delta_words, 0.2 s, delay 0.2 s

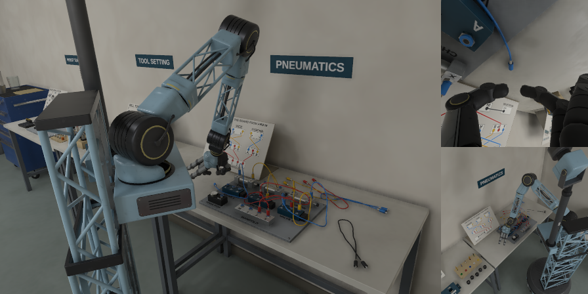R -80 724 1479, -15 86 49, -99 -10 -13, 21, tips 0 -23 158, 30 123 158, 0 21 160, -30 123 158. Camera 795, -2 37 93, 100 6 0

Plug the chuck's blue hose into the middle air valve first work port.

R right 3 down 29 near 3 ccw 1 open 1t500500500i500501499m500500500r500502499
